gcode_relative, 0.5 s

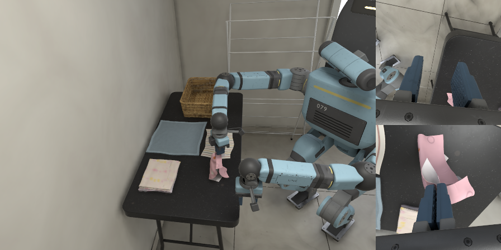R 696 -203 922, 0 0 -100, 27 96 0, 2. L 788 70 912, 0 0 -100, 71 -70 0, 41. Camera 1287 515 1783, -41 -69 -60, -82 57 -9

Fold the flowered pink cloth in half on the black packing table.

T1 G91 G1 X29.8 Y31.6 Z42.3 A0.1 B0.3 C19.8 S3.5
